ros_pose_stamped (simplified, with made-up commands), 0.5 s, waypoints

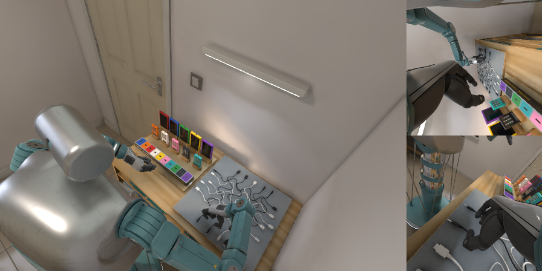R 325 -369 832, -25 5 -97, 18 98 0, 22, tips 17 22 107, 17 73 108, 7 44 74. L 359 -19 1024, 73 -30 -62, 38 92 0, 16, tips 15 -25 124, 15 -69 125, 6 -44 74. Base. Camera -102 -439 1843, 65 26 -71, 45 -89 9
right_pose: {position: {x: 0.3252, y: -0.3690, z: 0.8320}, orientation: {x: -0.091, y: -0.987, z: -0.011, w: 0.130}}
right_gripper: {position: 0.0218}
right_thumb: {thumb_x: 0.0166, thumb_y: 0.0217, thumb_z: 0.1068}
right_index: {index_x: 0.0167, index_y: 0.0729, index_z: 0.1079}
right_middle: {middle_x: 0.0066, middle_y: 0.0440, middle_z: 0.0741}
left_pose: {position: {x: 0.3586, y: -0.0191, z: 1.0240}, orientation: {x: 0.175, y: 0.882, z: -0.086, w: 0.429}}
left_gripper: {position: 0.0162}
left_thumb: {thumb_x: 0.0150, thumb_y: -0.0249, thumb_z: 0.1242}
left_index: {index_x: 0.0151, index_y: -0.0685, index_z: 0.1254}
left_middle: {middle_x: 0.0062, middle_y: -0.0437, middle_z: 0.0742}
base: {forward: 0.0000, left: 0.0000, turn_left: 0.000}

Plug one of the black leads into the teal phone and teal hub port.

right_pose: {position: {x: 0.3200, y: -0.3780, z: 0.8307}, orientation: {x: -0.075, y: -0.989, z: -0.009, w: 0.130}}
right_gripper: {position: 0.0139}
right_thumb: {thumb_x: 0.0171, thumb_y: 0.0280, thumb_z: 0.1055}
right_index: {index_x: 0.0178, index_y: 0.0644, index_z: 0.1062}
right_middle: {middle_x: 0.0056, middle_y: 0.0440, middle_z: 0.0741}
left_pose: {position: {x: 0.3588, y: -0.0189, z: 1.0237}, orientation: {x: 0.175, y: 0.882, z: -0.086, w: 0.429}}
left_gripper: {position: 0.0164}
left_thumb: {thumb_x: 0.0147, thumb_y: -0.0250, thumb_z: 0.1249}
left_index: {index_x: 0.0146, index_y: -0.0684, index_z: 0.1254}
left_middle: {middle_x: 0.0061, middle_y: -0.0436, middle_z: 0.0742}
base: {forward: -0.0001, left: 0.0002, turn_left: 0.000}
